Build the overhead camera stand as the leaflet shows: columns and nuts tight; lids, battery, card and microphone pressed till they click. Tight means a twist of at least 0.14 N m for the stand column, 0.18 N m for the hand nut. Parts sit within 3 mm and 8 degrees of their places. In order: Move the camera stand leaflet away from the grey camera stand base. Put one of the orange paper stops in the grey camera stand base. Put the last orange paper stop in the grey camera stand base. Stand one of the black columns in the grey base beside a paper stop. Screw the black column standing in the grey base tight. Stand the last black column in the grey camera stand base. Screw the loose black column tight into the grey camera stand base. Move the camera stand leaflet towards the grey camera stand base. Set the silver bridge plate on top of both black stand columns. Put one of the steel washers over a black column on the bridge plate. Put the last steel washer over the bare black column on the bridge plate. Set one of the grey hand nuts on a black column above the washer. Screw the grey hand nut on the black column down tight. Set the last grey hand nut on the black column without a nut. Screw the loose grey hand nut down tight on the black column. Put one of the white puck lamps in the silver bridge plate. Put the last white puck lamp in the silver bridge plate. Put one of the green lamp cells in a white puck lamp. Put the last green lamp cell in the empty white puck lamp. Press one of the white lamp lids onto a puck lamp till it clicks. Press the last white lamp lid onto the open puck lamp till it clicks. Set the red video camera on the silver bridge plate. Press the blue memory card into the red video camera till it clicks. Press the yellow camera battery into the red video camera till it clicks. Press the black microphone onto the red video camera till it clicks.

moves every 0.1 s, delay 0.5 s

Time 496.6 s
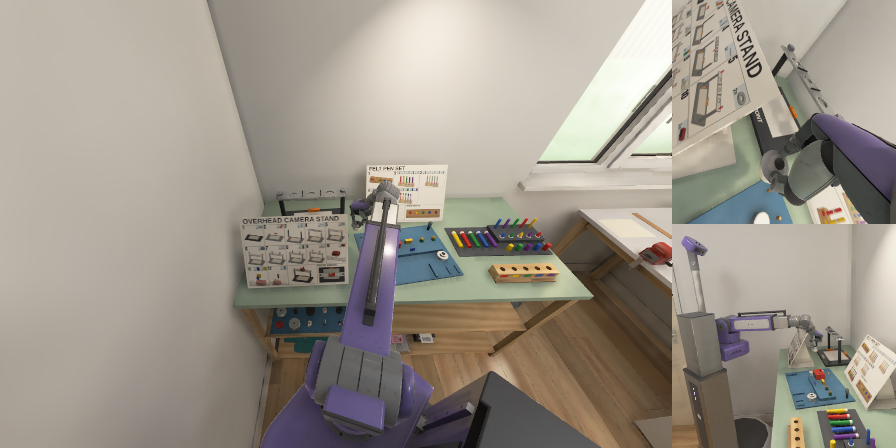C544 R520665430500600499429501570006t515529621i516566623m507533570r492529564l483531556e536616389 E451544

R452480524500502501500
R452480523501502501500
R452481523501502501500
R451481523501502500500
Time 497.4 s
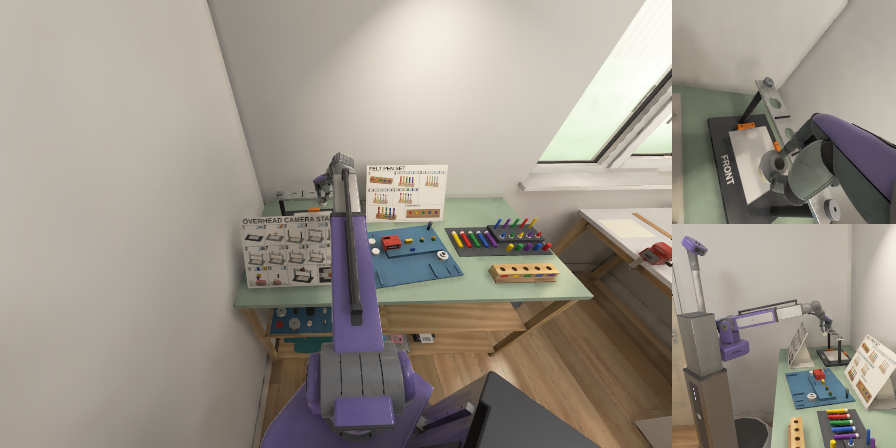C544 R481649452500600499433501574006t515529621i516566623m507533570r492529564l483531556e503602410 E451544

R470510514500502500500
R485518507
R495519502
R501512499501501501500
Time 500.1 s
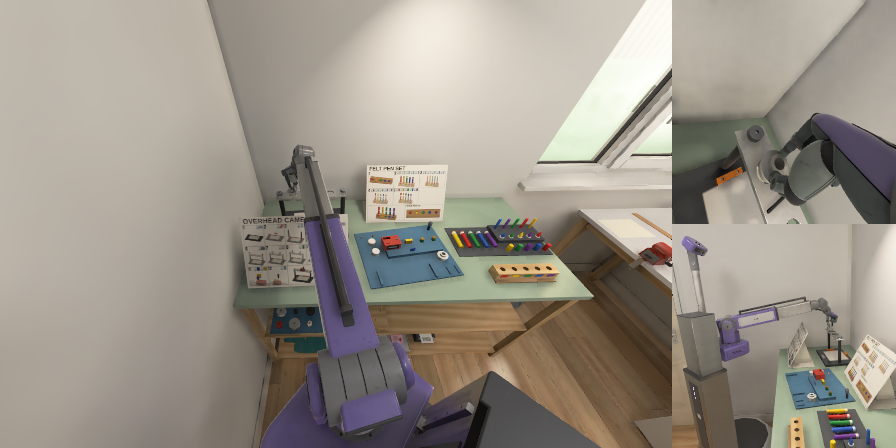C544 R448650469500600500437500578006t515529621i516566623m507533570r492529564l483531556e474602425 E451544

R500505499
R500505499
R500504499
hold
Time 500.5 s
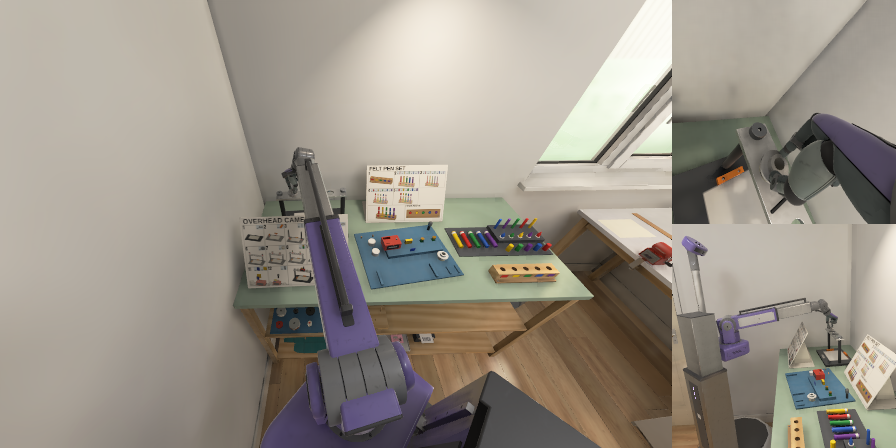C544 R448652469500600500437500578006t516529621i516566623m507533570r492529564l483531556e474604425 E451544

hold
Rt500510498i501489498
Rt500503499i500496499
Rt500500499i500501500r500500501
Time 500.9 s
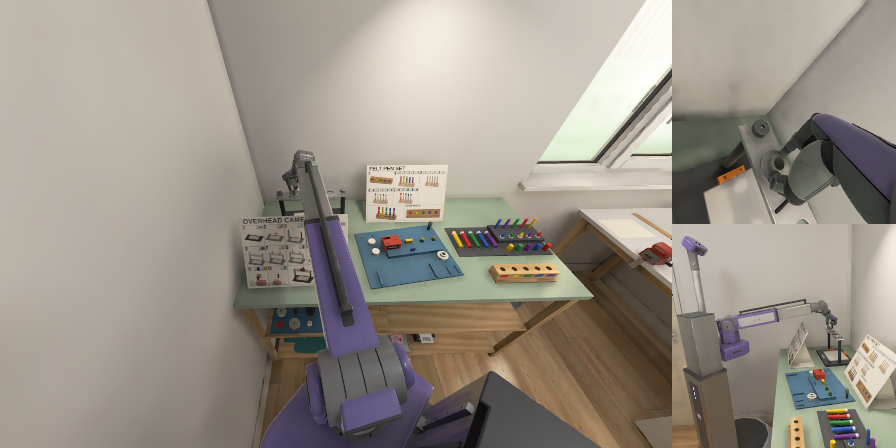C544 R448655469500600500437500578006t516529621i516566623m507533570r492529564l483531556e474607425 E451544

Rt500499500r500500501
Ri500501500r500500499
Rt500499500i500501500r500500499
Rt500497500i500503500
Rt500493500i500507500m500500504r500500503l500499504
Rt500491500m500501506r499501507l500500504
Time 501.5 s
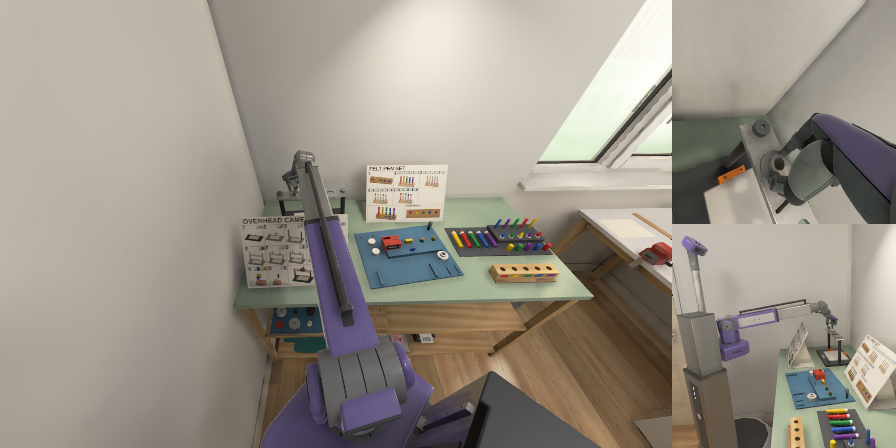C544 R448655469500600500437500578008t516527622i515567623m507533570r492529564l483531557e474607425 E451544

Rt500495500m499502511r499501505l500500508
R501497499m500501506r499500503l500500505
R503484499500501500500m500500507r500501503l500500506
R509472497500502500500m500501505r500501503l500500505
R525473491500505500500m499502506r500501503
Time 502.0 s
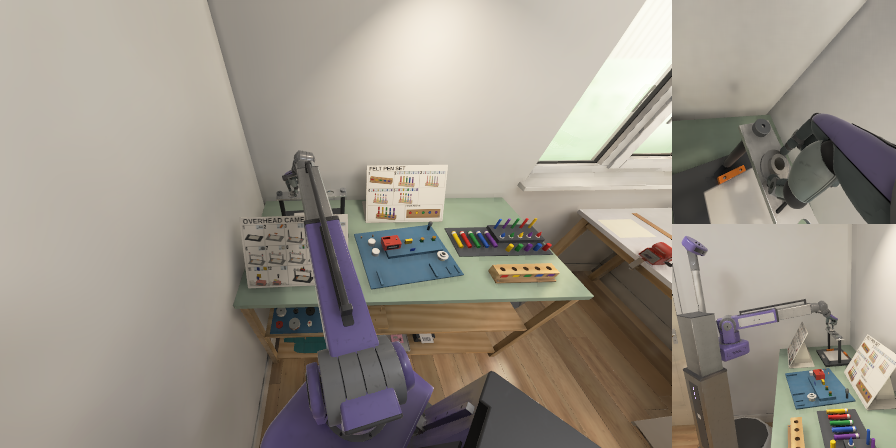C544 R448655469500600500437500578016t516522622i515573623m507533572r493529567l483531559e474607425 E451544

R541483486500507500500m499501503r500501503
R551495482500507500500m500501502r500501503l500501502
R554503482500507500500m500501501l500501502
R553510482500506500500
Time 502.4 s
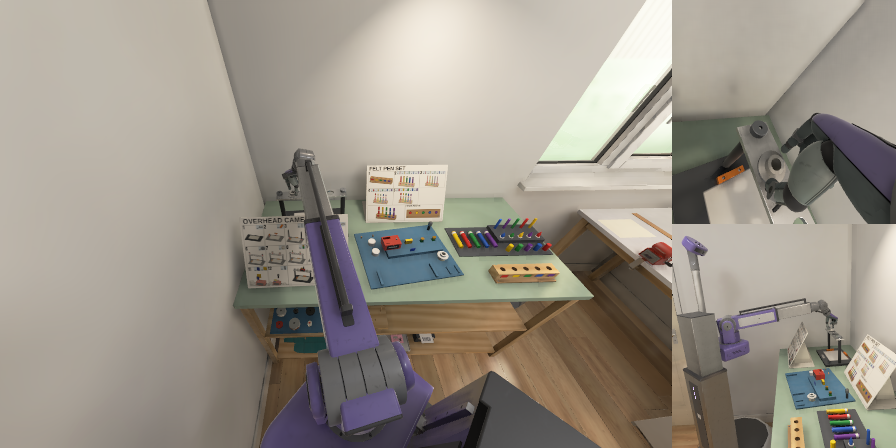C544 R449651469500600500438500579021t516519622i515575623m507534582r492530573l482531565e475605425 E451544

R552513483500506499500l500501502
R553514483499506499500
R553514483499505499500
R552515483500505500500
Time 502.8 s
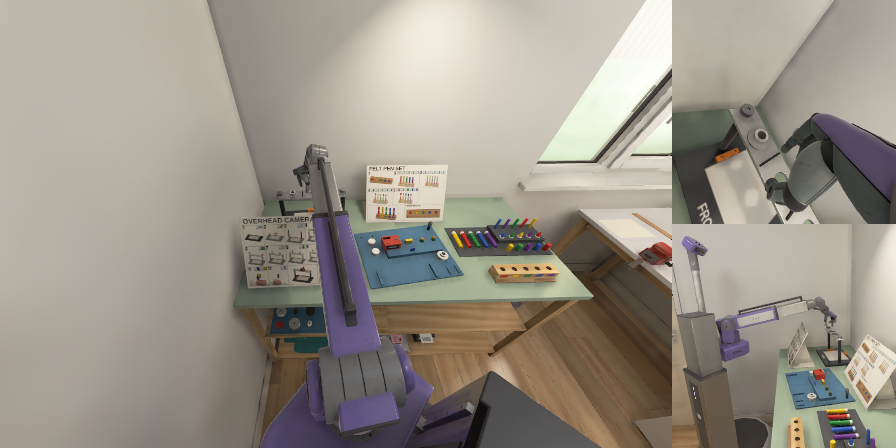C544 R466646463500600500445500584022t516519622i515576623m506535586r492531577l482531569e486599419 E451544

R552515482500506500500
R552514482500506499500
R553514483500506499500
R552514483500506499500
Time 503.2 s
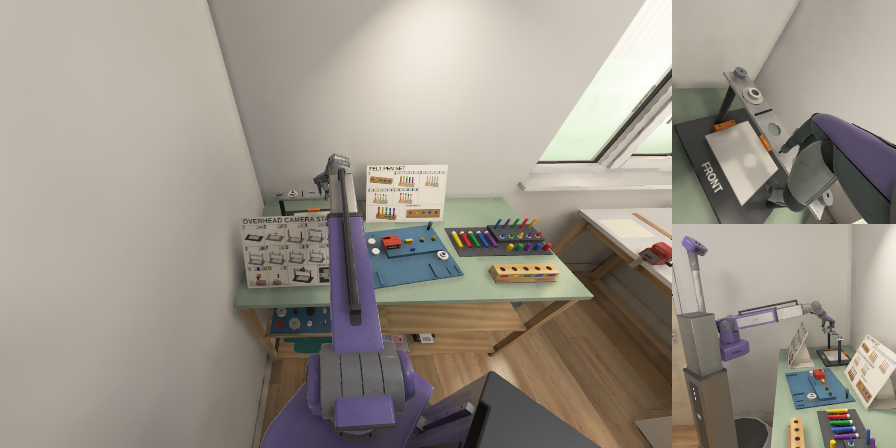C544 R487651456500600500453500588022t516519622i515576623m506536587r492532578l482532570e503604410 E451544

R552514483499506499500
R551514483499505499500
R552515482500505500500
R551514482500506500500
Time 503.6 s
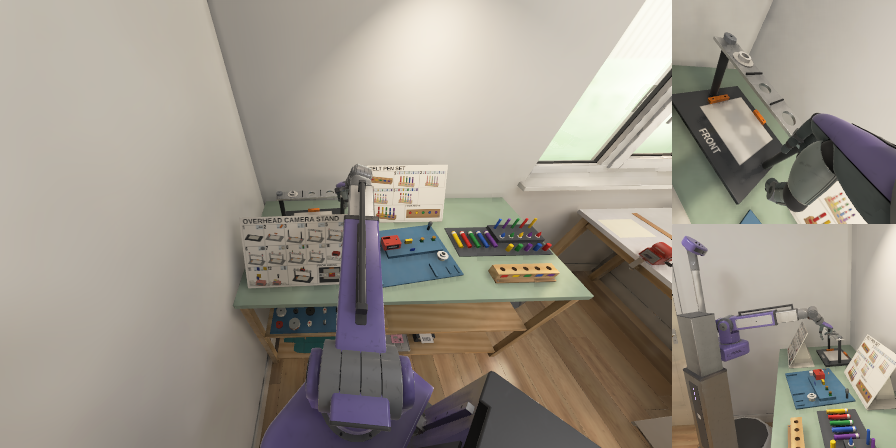C544 R509658449500600501460499592022t516519622i515576623m506536587r492532578l482532570e519609401 E451544

R553514483500506499500
R552515483499506499500
R552515483500506499500
R551514483500506499500
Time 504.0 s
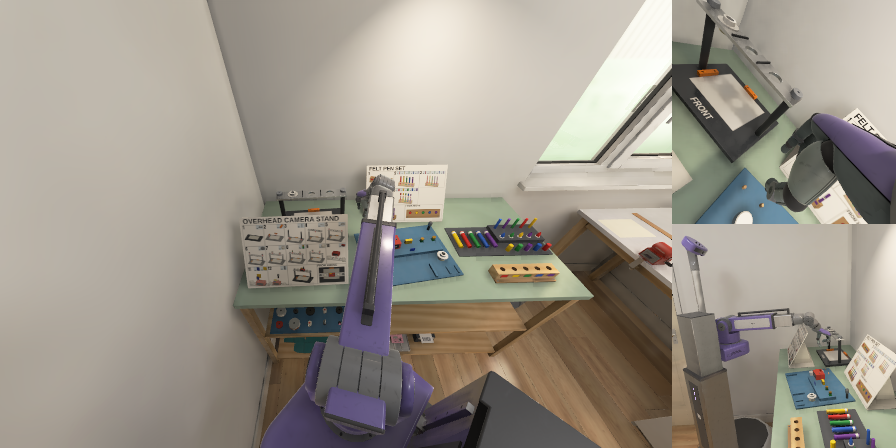C544 R530664443500600500467500595022t516519622i515576623m506536587r492532578l482532570e535614394 E451544

R552514483500505499500
R552514483499506499500
R552514483499506499500
R552515482500506499500
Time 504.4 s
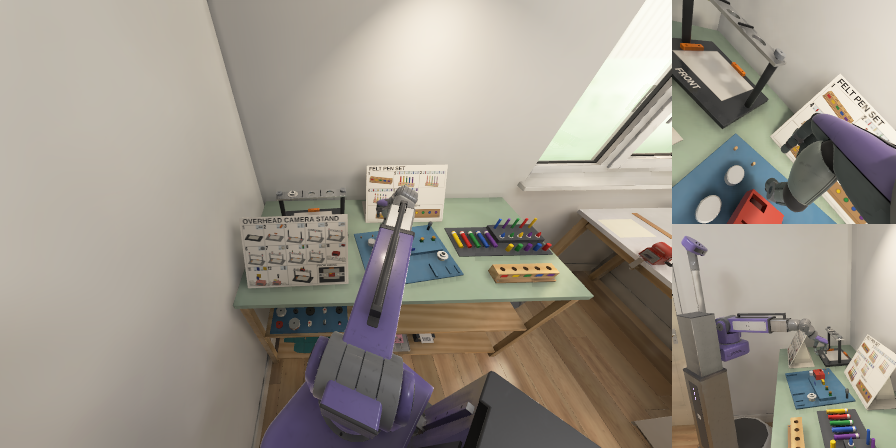C544 R551670435499600500475500597022t516519622i515576623m506536587r492532578l482532570e551620387 E451544

R551514483500506500500
R552514483500506500500
R552515483500505499500
R551515483500505499500
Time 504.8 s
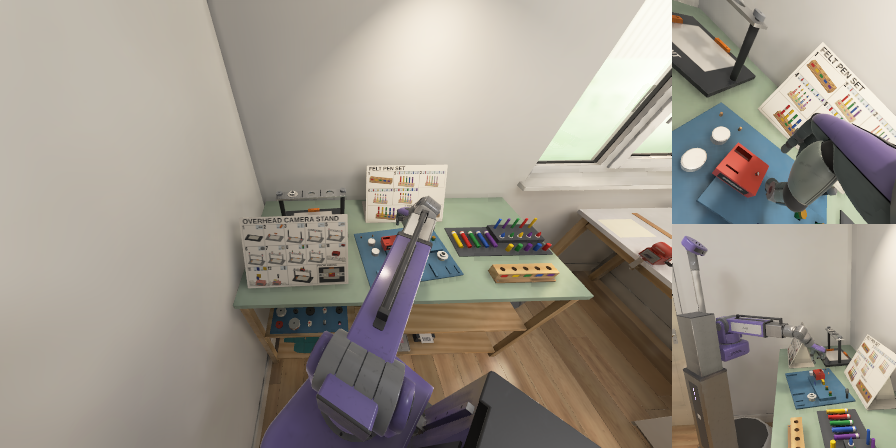C544 R573676429500600500483500599022t516519622i515576623m506536587r492532578l482532570e567625381 E451544

R551514483499506499500
R547513484499506499500
R540512487500505499500
R527511491500503499500
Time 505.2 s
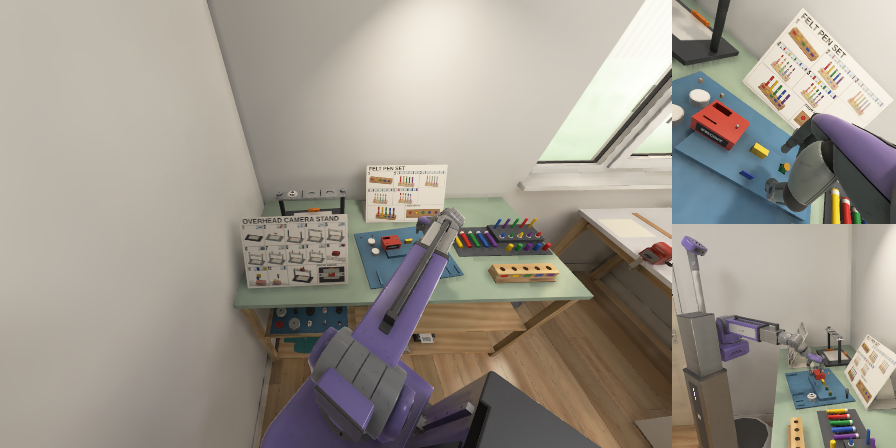C544 R594683422499600500491500600022t516519622i515576623m506536587r492532578l482532570e583630375 E451544

R515511495500502499500
R506507497
R501502499
hold
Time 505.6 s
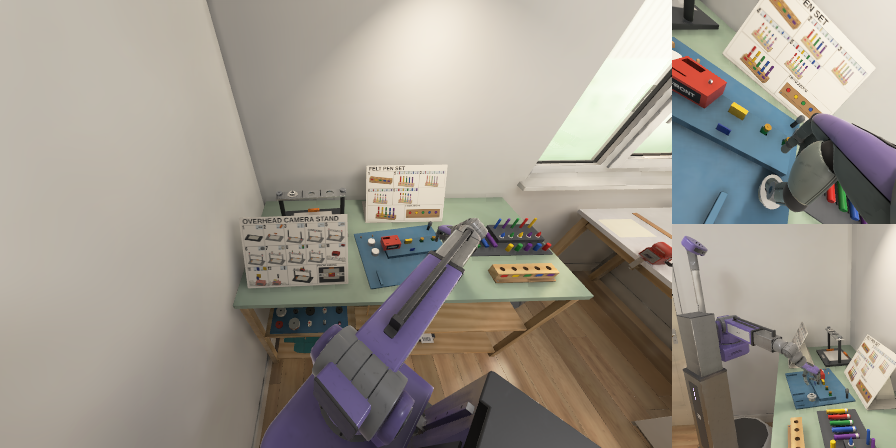C544 R615689415499600500499500600022t516519622i515576623m506536587r492532578l482532570e599635370 E451544

hold
hold
hold
R498499500
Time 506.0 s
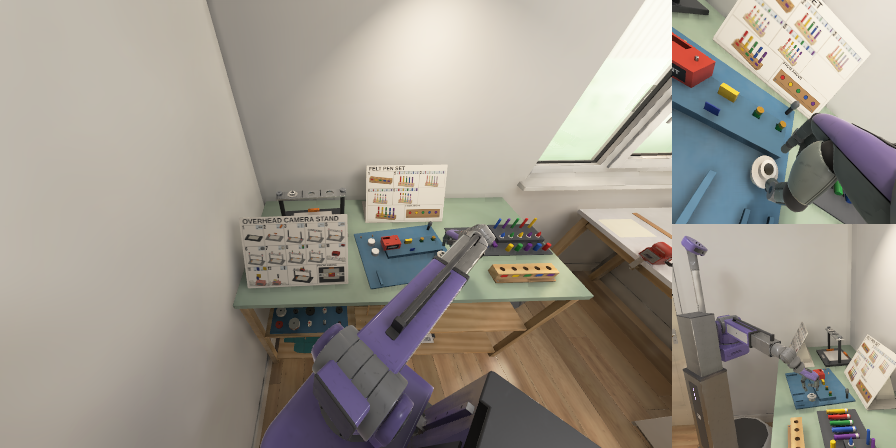C544 R621693413500600500501500600022t516519622i515576623m506536587r492532578l482532570e606639368 E451544

R498499501
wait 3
R498507499t500501500
R498515499t500506500i500495500m500500499r500499498l501500499
R499517500t500501500i499500500m500501500r500500499l500501500
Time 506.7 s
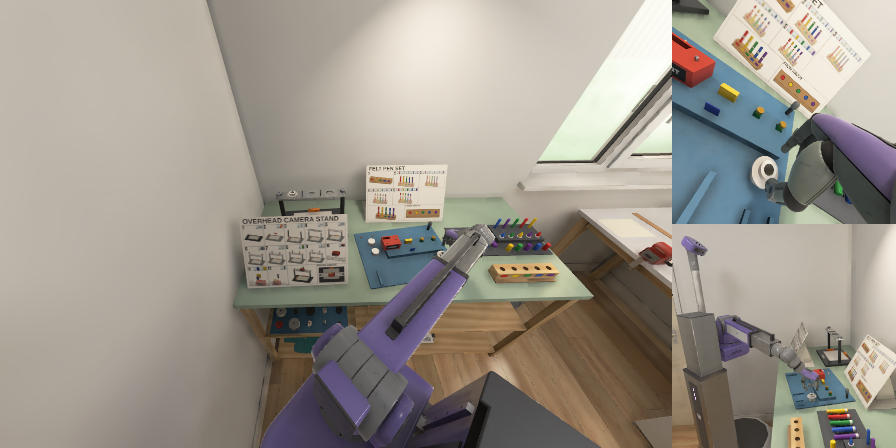C544 R621693413500600500501500600022t516519622i515576623m506536587r492532578l482532570e606639368 E451544

R499514500t500503500i500497500m500501500
Rt499498500i500502500m500500501l500500501
R499502500
hold
hold
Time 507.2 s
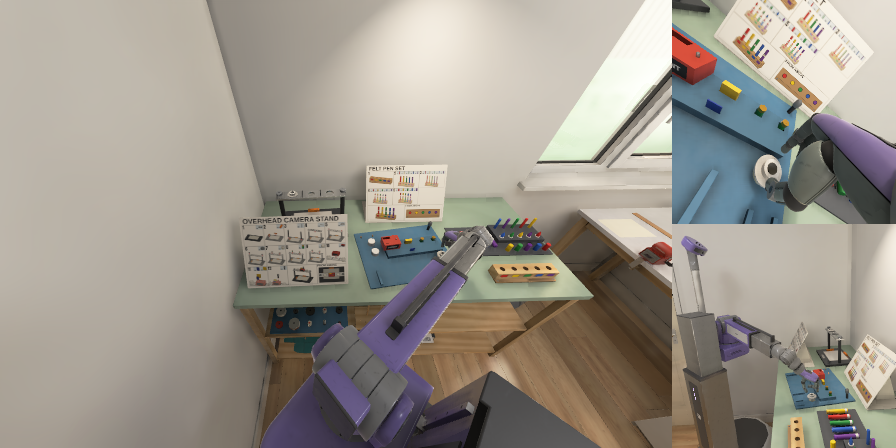C544 R620696413500600500501500600020t516520622i515574623m506536586r492532578l482532570e605642368 E451544

hold
Rt500503500i500497500
Rt500505500i500496500
Ri500496500
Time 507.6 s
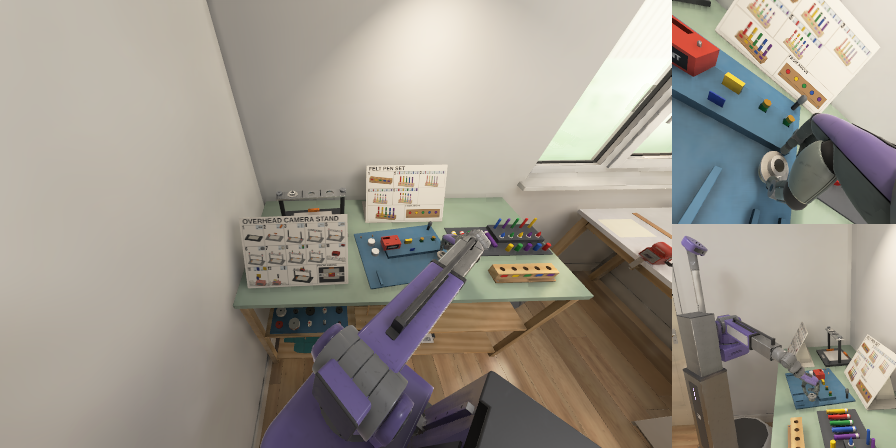C544 R620700413500600500501500600020t515521622i515574623m506536587r492532578l482532570e605645368 E451544

Rt500504500i500496500
Rt500503500i500496500
Rt500503501i500496500
Rt500503500i500495499
Rt500501500i500498500
Rt500505498i500494499m500500499l501500500
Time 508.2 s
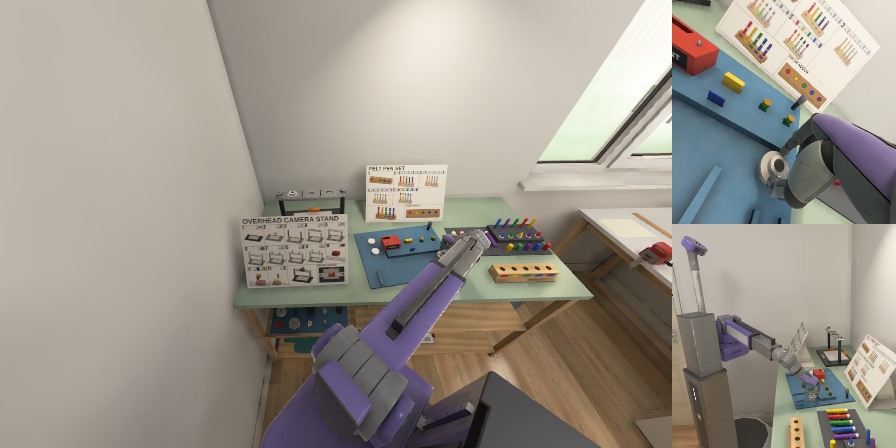C544 R620700413500600500501500600015t515524622i515571623m506536587r492532578l482532570e605645368 E451544

Rt501511496i502489498m500498496r500499496l501500497
Rt501515495i502484497l502499496
Rm500498496r500499496
Rm500498496r500499496l502499496
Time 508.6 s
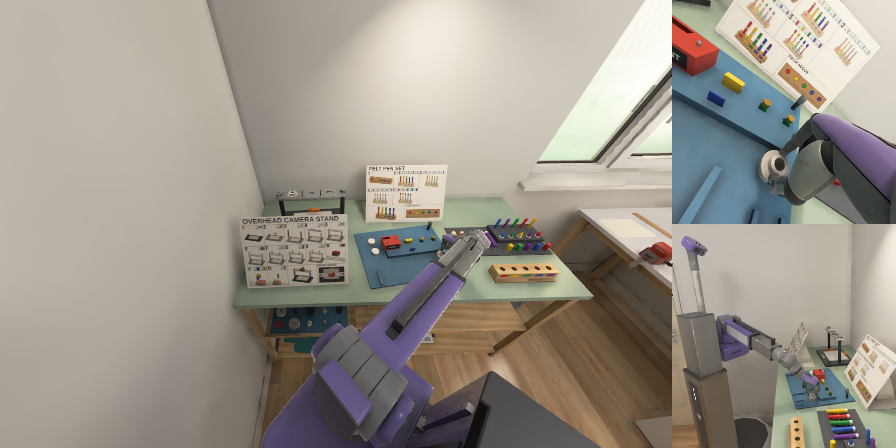C544 R620700413500600500501500600010t515526622i515567623m506536587r492532578l482532570e606645368 E451544

Rm500498496r500499496l501499496
Ri502487497m500499496r500499496l501499496
Rm501499496r500499496l501499496
Rt502516495m501499496r500499496l501500497
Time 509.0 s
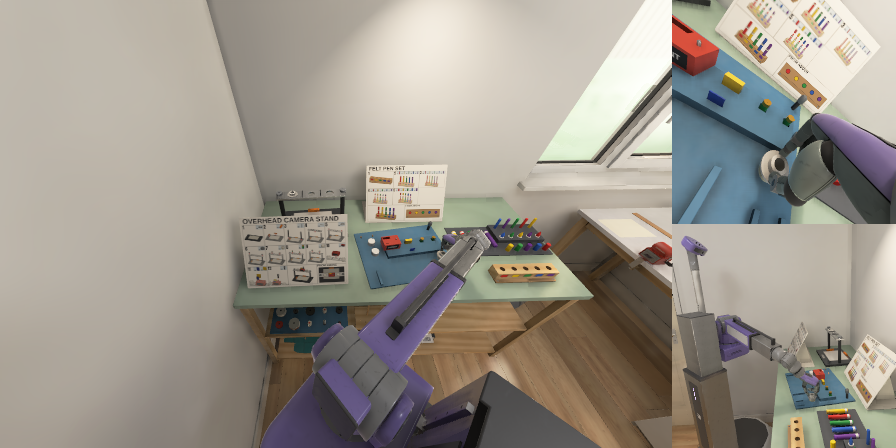C544 R620700413500600500501500600008t515528621i515566623m506535584r492531575l482532568e605645368 E451544

R499497500m500499496r500499496
R498489500m500499496r500499496l500501498
R495481501
R483474504t501515496m500500497r499500496l500501499
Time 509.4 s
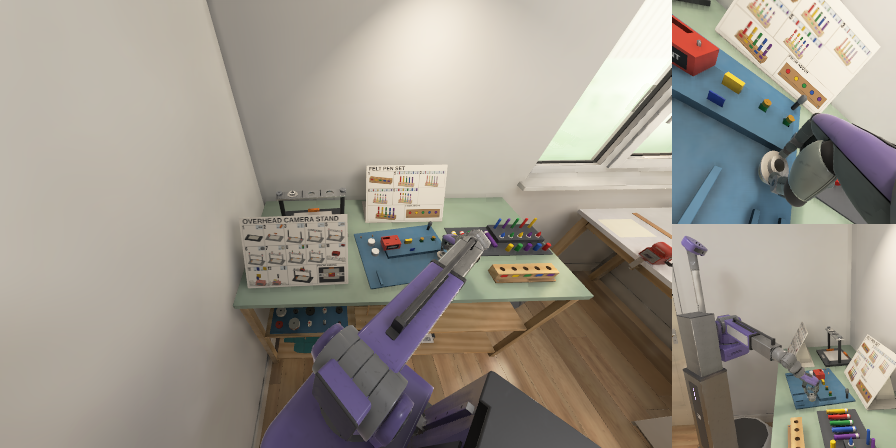C544 R620700413500600500501500600007t515527622i515564623m506533579r492530571l483530563e605645368 E451544

R469472507
R458473510
R451476512m500501498l501500500
R448478514
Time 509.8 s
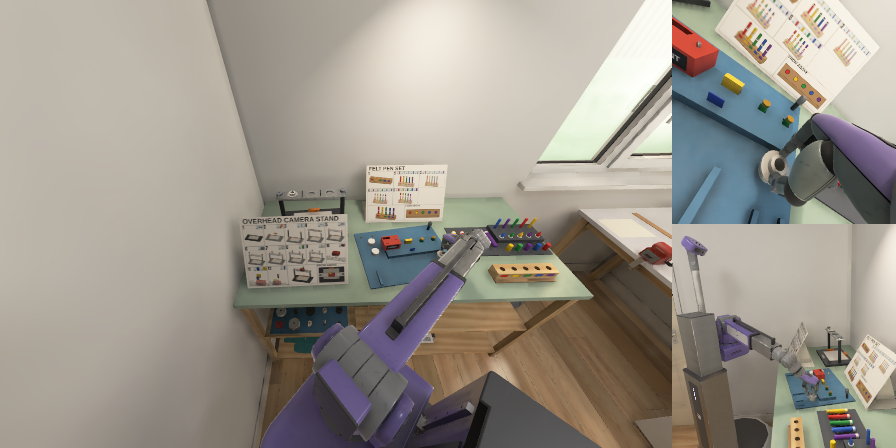C544 R620698413500600500501500600006t515528621i515565623m507532574r492529567l483530559e605644368 E451544

R448479514
R449479514
R449479514500500501500
R448479515
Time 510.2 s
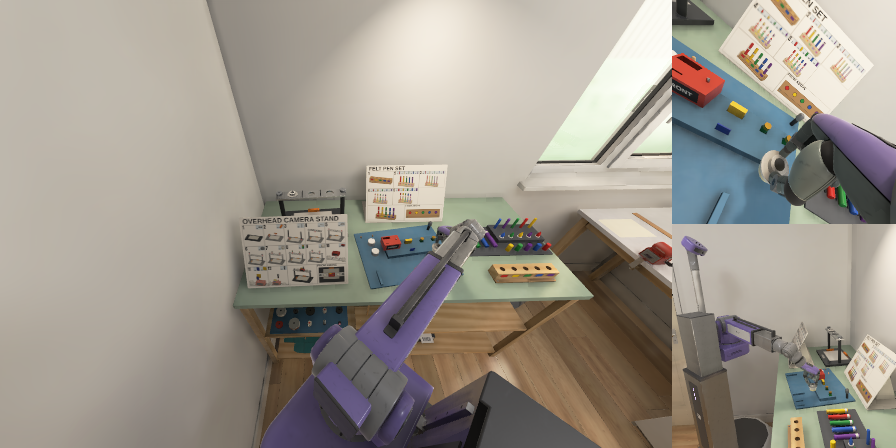C544 R610688416500600500501500600006t515528622i515565623m507532572r492528565l483531557e596635370 E451544

R449479516
R450479517
R450479518
R451480519
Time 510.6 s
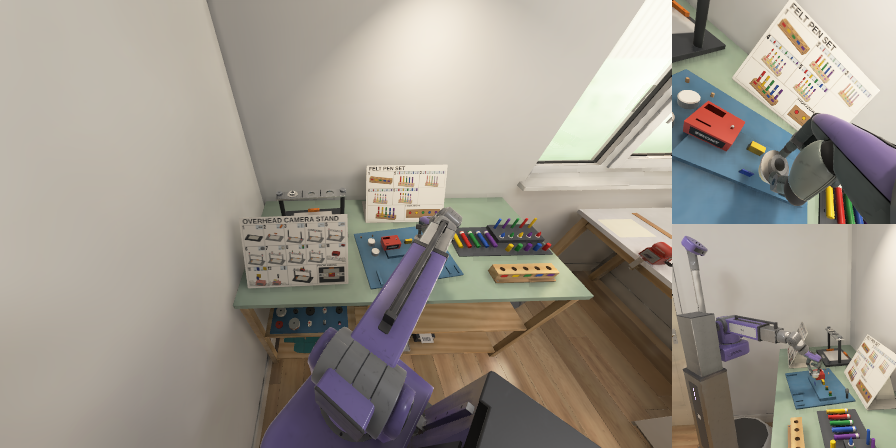C544 R590679422501600500502500600006t515528622i515565623m507533570r492528564l483531557e578628373 E451544

R452479520
R452479521
R451479523
R453480523
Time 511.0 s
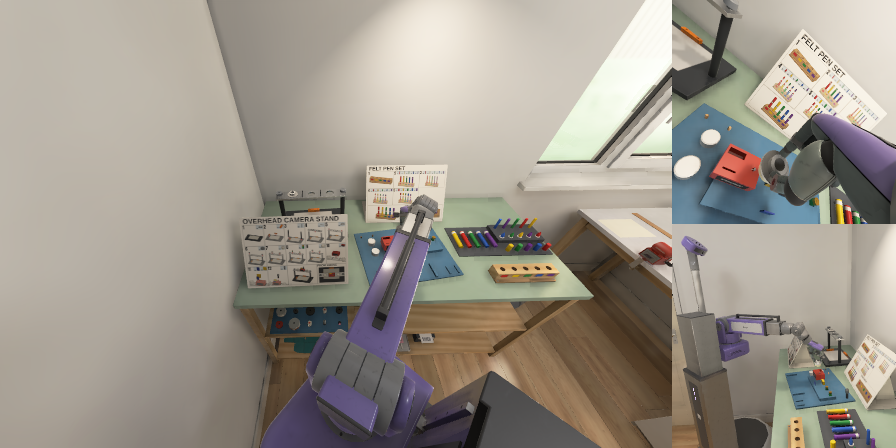C544 R569671428500600500502500600006t515528622i515565623m507533570r492528564l483531557e560621378 E451544

R453479525
R454479526
R454479527
R456479528
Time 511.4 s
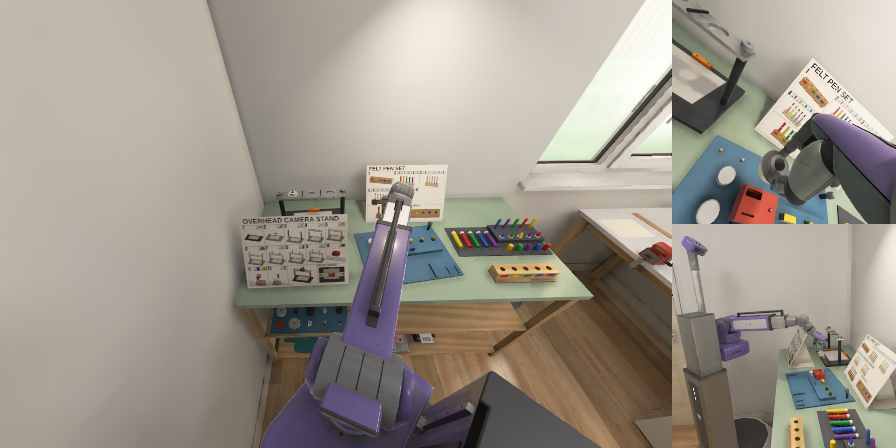C544 R549662437500600500502500600006t515528622i515565623m507533570r492528564l483531557e544614385 E451544

R456479529
R457480529
R457481529
R457483529
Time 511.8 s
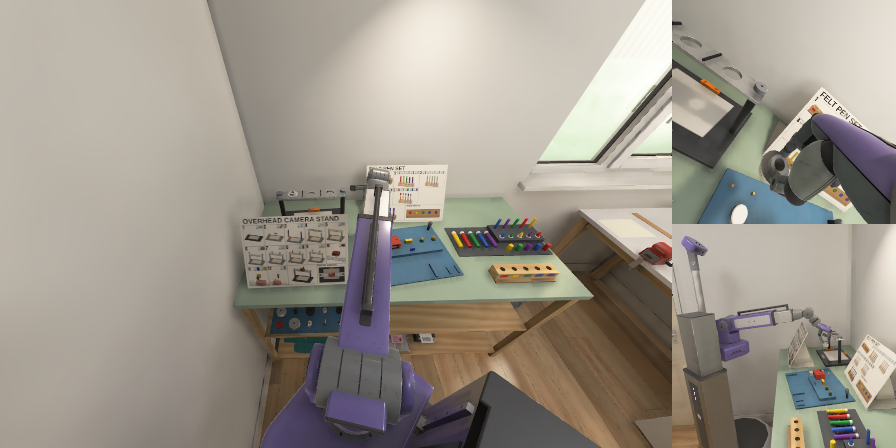C544 R530654447500600500502500600006t515528622i515565623m507533570r492528564l483531557e529607395 E451544

R458486529
R464498524
R473511518
R486518509
